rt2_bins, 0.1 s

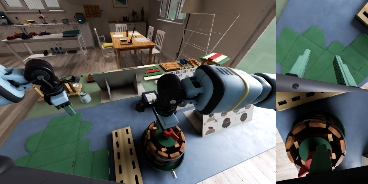R 388 -57 210, 0 -1 -100, 93 37 0, 0. L 419 370 220, 1 0 -100, -70 -72 0, 50. Base. Camera 183 10 587, 73 9 -67, 12 -99 0

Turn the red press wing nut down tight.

0 135 115 128 126 128 142 252 128 128 128 128 128 128 139 128 128 128
